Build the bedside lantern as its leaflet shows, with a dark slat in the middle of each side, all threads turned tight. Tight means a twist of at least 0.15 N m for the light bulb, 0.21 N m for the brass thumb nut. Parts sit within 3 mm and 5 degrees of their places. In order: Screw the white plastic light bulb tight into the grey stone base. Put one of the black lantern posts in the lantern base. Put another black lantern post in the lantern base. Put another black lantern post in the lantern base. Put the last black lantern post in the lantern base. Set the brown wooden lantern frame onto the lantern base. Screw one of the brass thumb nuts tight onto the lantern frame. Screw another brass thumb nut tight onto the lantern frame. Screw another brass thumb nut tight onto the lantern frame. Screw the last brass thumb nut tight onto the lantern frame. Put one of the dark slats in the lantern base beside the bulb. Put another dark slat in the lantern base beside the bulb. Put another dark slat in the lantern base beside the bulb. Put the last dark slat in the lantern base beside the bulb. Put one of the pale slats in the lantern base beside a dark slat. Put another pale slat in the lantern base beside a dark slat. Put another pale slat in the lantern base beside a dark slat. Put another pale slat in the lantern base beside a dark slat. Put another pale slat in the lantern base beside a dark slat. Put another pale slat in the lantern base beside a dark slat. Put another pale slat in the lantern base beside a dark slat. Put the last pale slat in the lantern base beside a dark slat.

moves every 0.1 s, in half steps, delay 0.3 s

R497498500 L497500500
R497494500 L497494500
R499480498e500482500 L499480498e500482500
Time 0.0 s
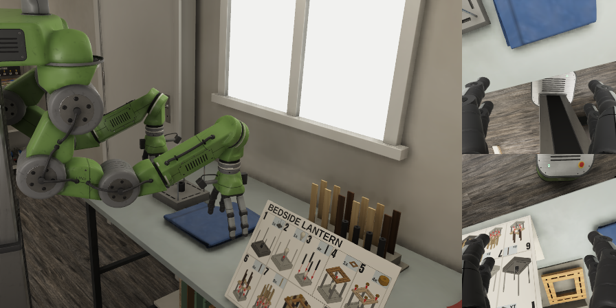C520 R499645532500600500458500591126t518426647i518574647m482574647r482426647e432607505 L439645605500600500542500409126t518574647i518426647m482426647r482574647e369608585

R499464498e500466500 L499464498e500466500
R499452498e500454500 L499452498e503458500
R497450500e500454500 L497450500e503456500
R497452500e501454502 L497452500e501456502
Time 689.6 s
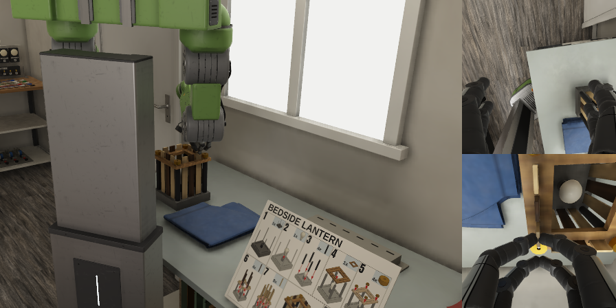C520 R473646680520597515435501576000t518492645i518507645m482505646r482496646e474598595 L362617691501600500585500553126t518574647i518426647m482426647r482574647e378582620

hold
Rt500511495i500481490m500480489r500520489
Rt500499500i500499500m500499500r500501500
Ri500501500m500501500r500499500
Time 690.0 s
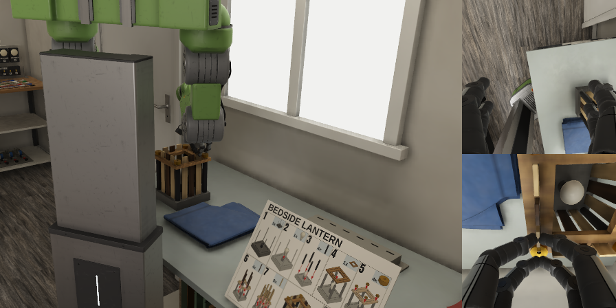C520 R473648680520597516435501576000t518492645i518507645m482505646r482496646e474598594 L362617691501600500585500553126t518574647i518426647m482426647r482574647e378582620

Rt500499500i500502500m500501500r500499500
Rt500499499i500502499m500501499r500499499
Rt500498499i500502499m500502499r500498499
Rt500497500i500503500
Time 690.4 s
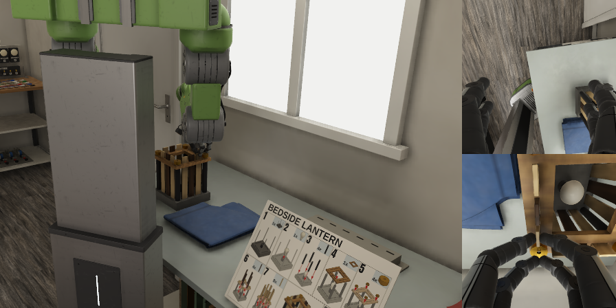C520 R473648680520597516435501576003t518490646i518509645m482507647r482493647e474598594 L362617691501600500585500553126t518574647i518426647m482426647r482574647e378582620

Rm500503500r500497500
Ri500502501m500506500r500494500
Rt500499501i500502501
Ri500502501
Ri500502501m500502501
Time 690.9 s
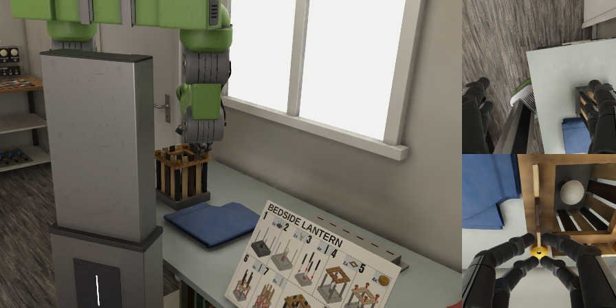C520 R473648680520597516435501576009t518487645i518512645m482510646r482491646e474598594 L362617691501600500585500553126t518574647i518426647m482426647r482574647e378582620

hold
R502492499t500495500i500505500m500505500r500495500
R502482499i500505500m500504500
R502468496t500495500i500506500m500505500r500494500
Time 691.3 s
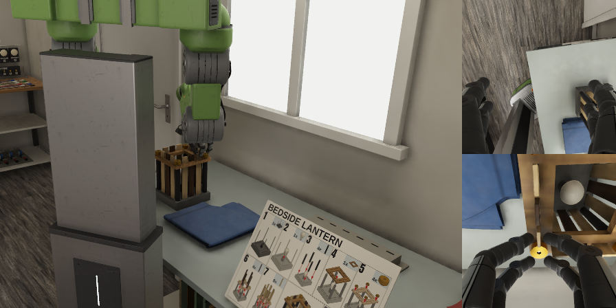C520 R473648680520597516435501576012t518486646i518514646m482515646r482486646e474598594 L362617691501600500585500553126t518574647i518426647m482426647r482574647e378582620

R503454495498500501500t500493500i500507500m500507500r500493500
R519440489497504505500t500495500
R549432477490512513500t500492500i500508500m500508500r500492500
R572434464484518519500t500495500
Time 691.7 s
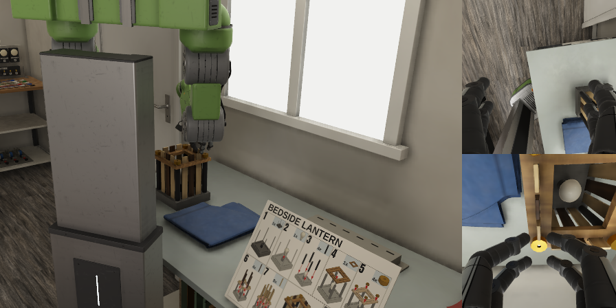C520 R473642680519597515435501576025t518480646i518520646m482520647r482480646e474596595 L362617691501600500585500553126t518574647i518426647m482426647r482574647e378582620

R585446458484520521500
R578462462486518520500
R557474472490512516500
R535482483493508511500
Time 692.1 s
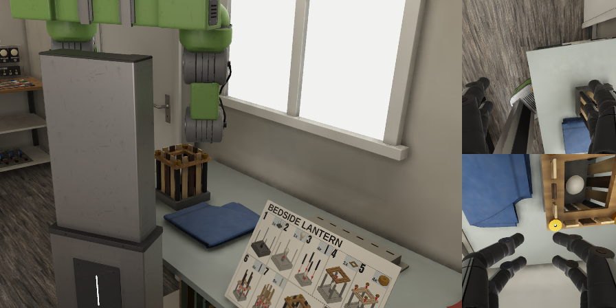C520 R484629674510599507443500582039t518473646i518527646m482527647r482473646e479590596 L362617691501600500585500553126t518574647i518426647m482426647r482574647e378582620

hold
hold
R500500497
hold
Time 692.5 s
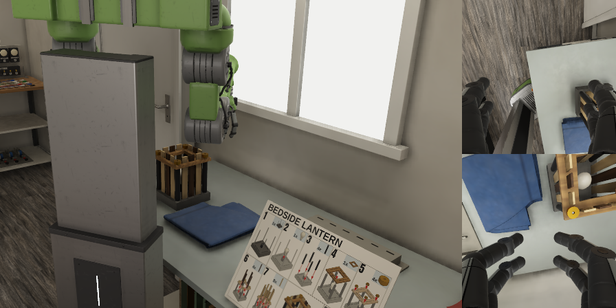C520 R494625669499600501450499586040t518472646i518528646m482528647r482472646e486585595 L362617691501600500585500553126t518574647i518426647m482426647r482574647e378582620

hold
hold
hold
hold
hold
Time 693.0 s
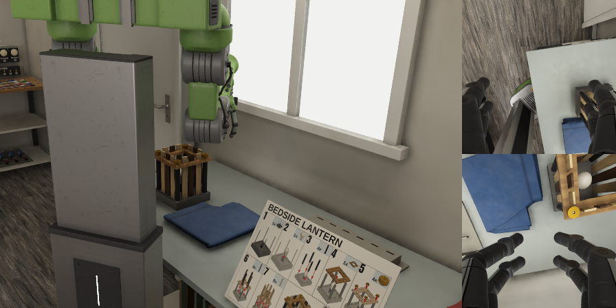C520 R494625669500600500450500586040t518472646i518528646m482528647r482472646e486585595 L362617691501600500585500553126t518574647i518426647m482426647r482574647e378582620

hold
hold
hold
hold
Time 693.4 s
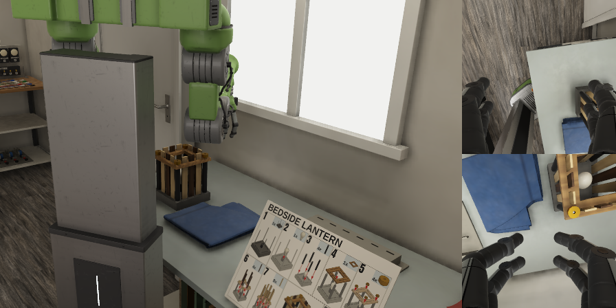C520 R494625669500600500450500586040t518472646i518528646m482528647r482472646e486585595 L362617691501600500585500553126t518574647i518426647m482426647r482574647e378582620

hold
hold
hold
hold
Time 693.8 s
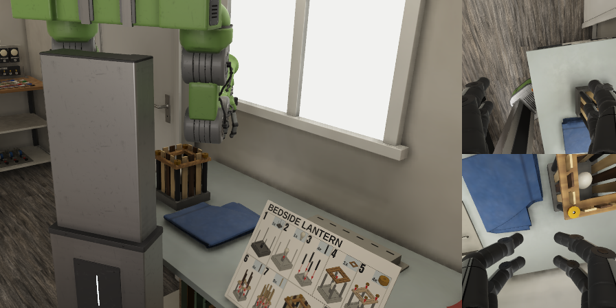C520 R494625669500600500450500586040t518472646i518528646m482528647r482472646e486585595 L362617691501600500585500553126t518574647i518426647m482426647r482574647e378582620

done
